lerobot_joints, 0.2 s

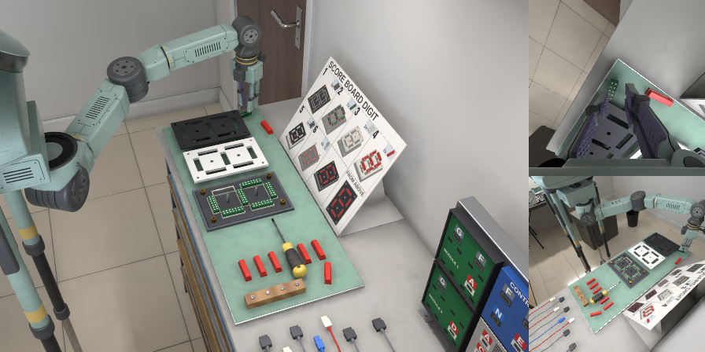R joints -57 101 90 52 81 97 -29, 802 339 69, 0 0 -100, 56 -83 0, 27. Torso joints 618. Base. Camera 333 -1082 1115, 26 69 -67, 94 -34 0
{"j1.pos": -56.8, "j2.pos": 101.2, "j3.pos": 90.0, "j4.pos": 51.9, "j5.pos": 81.3, "j6.pos": 96.7, "j7.pos": -29.4, "grip.pos": 22, "t1.pos": 618.0, "forward.pos": 0.0, "left.pos": 0.0, "turn_left.pos": 0.0}

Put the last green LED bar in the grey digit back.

{"j1.pos": -57.6, "j2.pos": 101.0, "j3.pos": 89.8, "j4.pos": 52.8, "j5.pos": 81.5, "j6.pos": 96.7, "j7.pos": -22.4, "grip.pos": 22, "t1.pos": 618.0, "forward.pos": 0.0, "left.pos": -0.1, "turn_left.pos": 0.0}
